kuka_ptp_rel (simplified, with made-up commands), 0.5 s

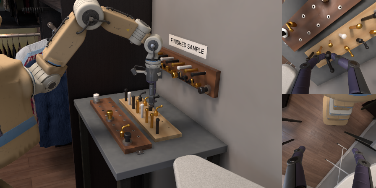R joints 161 5 -117 89 -77 68 75, 323 -123 1105, 0 0 -100, 0 100 0, 126, tips 0 -74 146, 0 74 147. L joints 154 14 125 93 30 55 88, 327 568 973, 1 0 -100, -46 89 0, 10, tips 0 11 145, 0 -15 146. Torso joints 381. Base. Camera 919 -323 1423, -55 75 -36, 81 59 1

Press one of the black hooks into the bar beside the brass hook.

R: PTP_REL {A1 0.02, A2 -0.27, A3 -0.05, A4 -0.24, A5 -0.02, A6 0.13, A7 -0.06}
L: PTP_REL {A1 1.55, A2 -20.89, A3 -8.69, A4 28.00, A5 11.78, A6 -10.93, A7 2.55}
L: GRIP(0.3)
